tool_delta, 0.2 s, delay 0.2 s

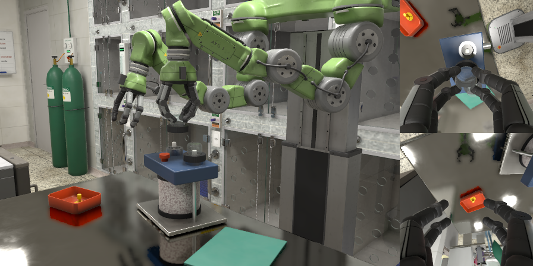R -239 178 1153, -29 94 -17, 50 -1 -87, 59, tips 18 -38 147, 18 37 147, -18 38 147, -18 -37 147. L -59 144 984, -1 100 -1, 94 2 34, 17, tips 18 16 145, 18 -17 145, -18 -16 145, -18 15 145. Base. Camera 1315, 0 19 98, 100 0 0

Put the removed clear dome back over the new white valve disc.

R498493500501499502501t500500500i500500500m500500500r500500500 L538500518498501509485t500493498i501512496m501509496r501491496 B500500500
